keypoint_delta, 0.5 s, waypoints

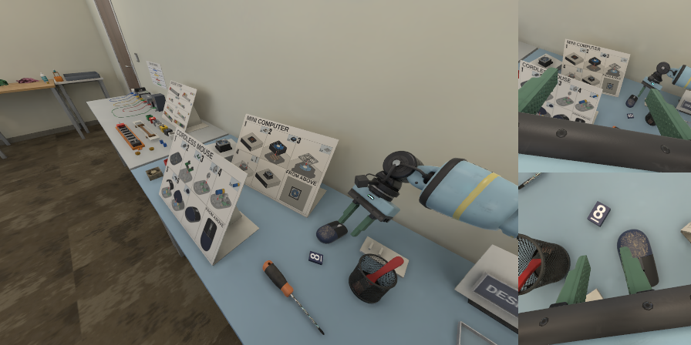R 261 444 336, -47 86 -19, -39 -1 92, 38. L -198 -32 155, 50 32 81, 84 6 -54, 110. Base. Camera 551, 0 60 80, 100 0 0

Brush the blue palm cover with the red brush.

R559444388519518524537518530 L500500500500500500500500500
